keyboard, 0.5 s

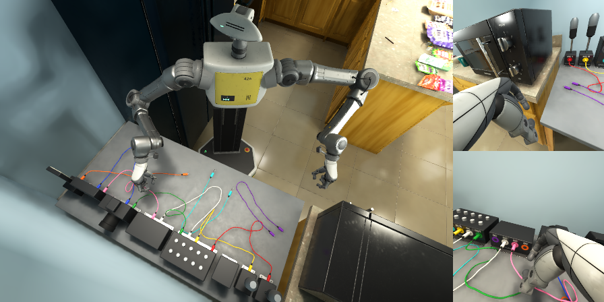R -343 1084 371, 34 92 -20, -53 1 -85, 10, tips 17 32 122, 18 69 124, 7 47 80, -11 44 71. L 511 1067 401, -35 93 -12, -32 0 95, 10, tips 17 -32 123, 18 -70 124, 7 -47 81, -11 -43 71. Base. Camera 1229, 3 88 47, 100 -4 0

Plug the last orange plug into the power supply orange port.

R> d73 f58 w86 k1 q33 l5
